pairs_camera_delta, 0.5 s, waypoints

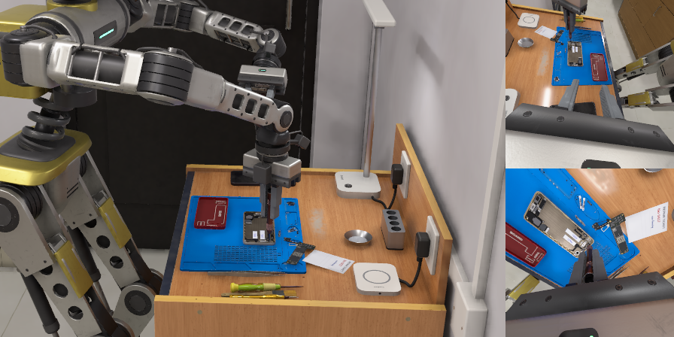R 36 87 1733, -2 92 39, 83 24 -51, 11. L 4 -132 1990, -20 85 -49, -97 -11 21, 40. Base. Camera 825, 3 -92 -38

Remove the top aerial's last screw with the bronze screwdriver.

R: position x=+0 y=+2 z=+1 rotation rx=+1.4 ry=-59.4 rz=-24.5 grip=-11 | L: position x=+0 y=+0 z=+0 rotation rx=+0.0 ry=+0.1 rz=+0.1
